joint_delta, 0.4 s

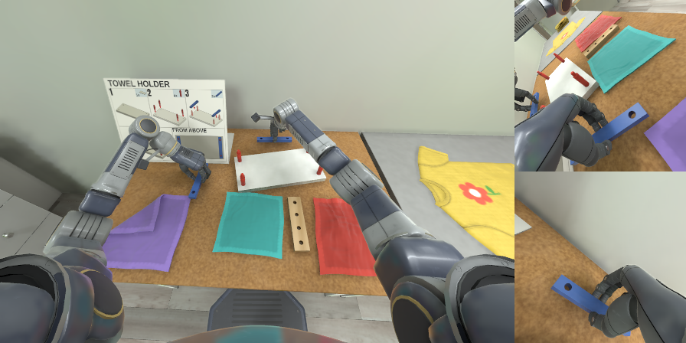R joints 4 68 -54 40 30 -61 30, 728 -78 845, 0 -1 -100, 100 2 0, 19, tips 15 29 124, 24 63 126, 6 63 126, -10 41 60, -21 40 55. L joints 47 58 -61 71 87 -98 -79, 494 224 846, 0 0 -100, 12 99 0, 19, tips 15 -29 124, 24 -64 126, 6 -63 125, -10 -41 60, -22 -41 54. Torso joints 521. Base. Head 0 52. Camera 111 1 1375, 62 0 -79, 0 -100 0

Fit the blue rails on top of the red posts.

R552544509594549406458485t503522493i498489497m499490496r500501497l500501498 L452576539532547488631485t502478493i499510497m500511496r500499498l500500499 B500500500
